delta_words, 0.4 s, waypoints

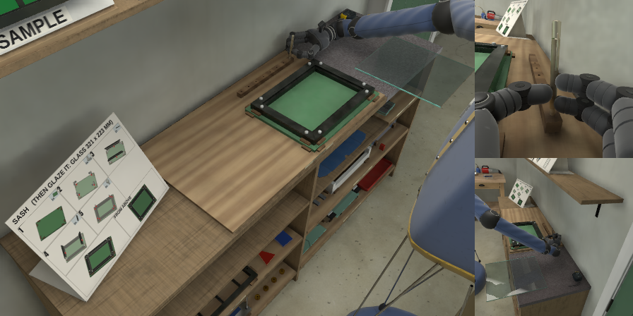R 214 1052 1590, -85 7 -53, -53 -9 84, 2, tips 0 -13 159, 15 11 161, -15 11 161. Base. Camera 1124, 0 73 69, 100 0 0

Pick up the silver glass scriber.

R right 0 tipaway 0 open 12t500493500i500508500m500508500 B500500500
